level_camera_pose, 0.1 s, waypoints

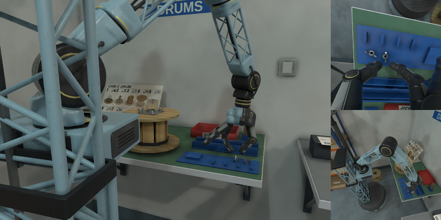R 288 351 938, -8 100 2, -95 -8 30, 17, tips 0 -21 176, 30 124 157, 0 19 178, -30 125 157. Base. Camera 1231, 0 20 98, 100 1 0
R572588484492600502405492530017t500500500i500500500m500500500r500500500 B500500500

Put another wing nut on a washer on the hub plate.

R572590484493600502405492530010t500504500m500497500
